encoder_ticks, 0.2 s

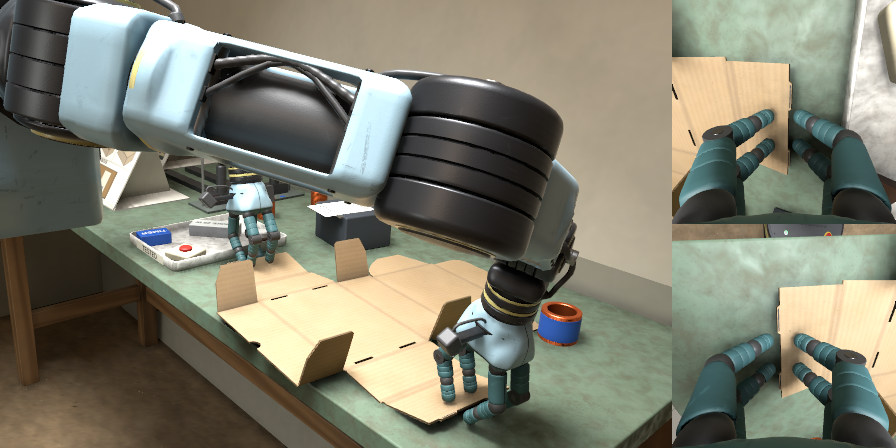R joints 78 61 -104 91 97 -59 -64, 473 -285 24, 0 24 -97, 0 97 24, 20, tips 19 -18 131, 19 18 131, -19 17 131, -19 -18 131. L joints 59 57 -80 95 -96 67 124, 471 239 24, 0 -24 -97, 1 97 -24, 19, tips 18 18 131, 19 -18 131, -19 -18 131, -19 18 131. Torso joints 758. Base. Camera -54 -715 454, 56 76 -32, 81 -58 4
2935,2741,867,3085,3147,1375,1320,20,19,-18,131,19,18,131,-19,17,131,-19,-18,131,2724,2697,1139,3123,951,2815,3462,19,18,18,131,19,-18,131,-19,-18,131,-19,18,131,758,0,0,2048

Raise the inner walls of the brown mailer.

2922,2736,871,3077,3158,1390,1308,20,19,-17,130,19,19,131,-19,18,131,-19,-17,131,2714,2692,1140,3115,957,2799,3457,20,18,17,131,19,-18,131,-19,-18,131,-19,18,131,758,0,0,2048
